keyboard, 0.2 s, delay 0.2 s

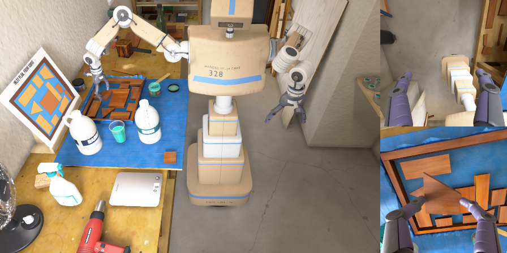R -518 946 1187, 0 100 0, 25 0 97, 69, tips 0 -45 146, 0 41 147. L 371 772 766, 0 100 0, -100 0 2, 126, tips 0 75 146, 0 -74 147. Base. Camera 1056, -2 72 69, 100 3 0

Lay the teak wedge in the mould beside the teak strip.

R> a3 w11 e11 x15
